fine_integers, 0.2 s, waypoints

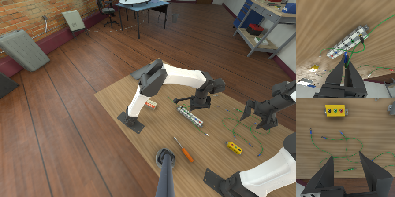R 398 -294 118, 1 1 -100, 1 100 1, 75. L 329 4 86, 11 -25 -96, 91 41 0, 7. Camera -99 42 637, 49 34 -80, 57 -82 0
39821,-29426,11760,227,31329,234,7500,32852,350,8555,15729,24413,-2196,709

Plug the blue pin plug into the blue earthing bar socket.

39820,-29423,11758,225,31330,234,7500,32902,188,8802,15678,24326,-2227,0
